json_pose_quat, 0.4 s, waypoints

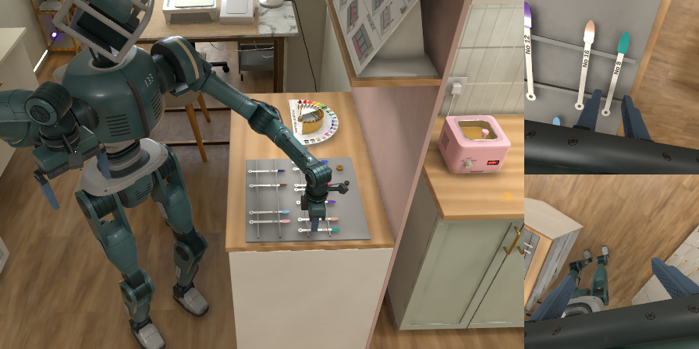R 375 -300 506, 0 0 -100, 0 -100 0, 110. L 561 285 51, 0 0 -100, 70 -71 0, 30. Base. Camera 1137 -554 1191, -51 53 -68, 73 68 -1
{"right": {"position": [0.375, -0.300, 0.506], "rotation": [0.000, -1.000, 0.000, 0.000], "gripper": 0.110}, "left": {"position": [0.561, 0.285, 0.051], "rotation": [0.001, -0.925, -0.380, -0.001], "gripper": 0.030}, "base": [0.000, 0.000, 0.000]}

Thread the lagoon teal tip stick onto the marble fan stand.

{"left": {"position": [0.560, 0.285, 0.027], "rotation": [0.001, -0.925, -0.381, -0.001], "gripper": 0.020}}
